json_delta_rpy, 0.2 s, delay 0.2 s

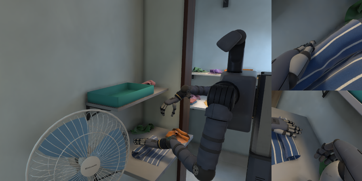R 472 -175 953, 13 12 -98, 71 68 18, 51, tips 14 14 124, 21 80 125, 4 80 125, -12 81 122, -28 83 109. L 522 59 755, 47 -3 -88, -88 2 -47, 28, tips 52 -105 75, 26 -141 100, 5 -154 102, -17 -142 101, -40 -122 86. Base. Camera -50 1109 1419, 52 -83 -21, -85 -53 0

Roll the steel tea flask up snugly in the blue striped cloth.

{"left": {"position": {"x": -5.8, "y": -0.6, "z": 0.2}, "grip": 0.30, "thumb": {"thumb_x": -1.5, "thumb_y": -1.0, "thumb_z": -0.1}}}
